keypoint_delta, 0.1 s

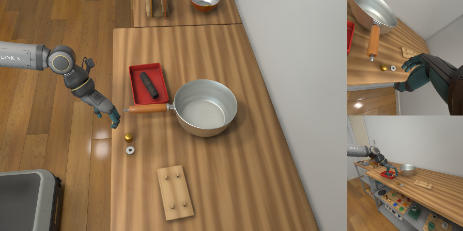R -168 747 522, -2 100 -1, 84 1 -54, 42, tips 13 12 105, 20 66 105, 6 67 105. Base. Camera 868, 3 81 59, 100 -4 0

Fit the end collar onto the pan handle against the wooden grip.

R525510473501501483507500520t500500500i500499500m500500500
